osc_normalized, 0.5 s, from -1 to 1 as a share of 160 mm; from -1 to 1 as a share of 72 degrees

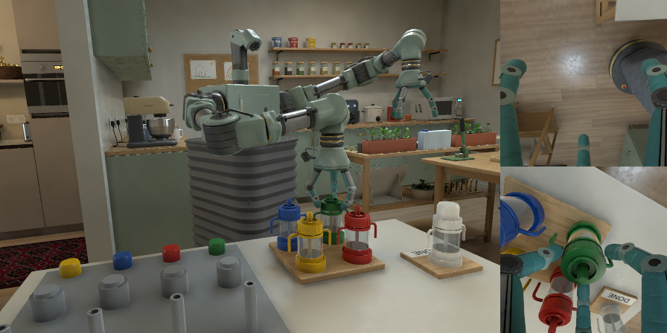R 526 -138 123, 0 0 -100, 55 84 0, 59, tips 0 -38 146, 33 19 146, -32 18 146. L 526 340 336, 0 0 -100, 0 -100 0, 142, tips 0 82 147, 71 -41 147, -71 -41 147. Base. Camera 1006 -870 373, -72 67 -17, 68 73 -4

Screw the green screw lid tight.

[-0.002, 0.000, 0.001, -0.001, 0.001, 0.809, 0.11, 0.000, 0.000, 0.000, 0.007, 0.003, 0.003, -0.008, 0.002, 0.005, 0.000, 0.000, 0.000, 0.000, 0.000, 0.000, -1.00, 0.000, 0.000, 0.000, 0.000, 0.000, 0.000, 0.000, 0.000, 0.000, 0.000, 0.000, 0.000]
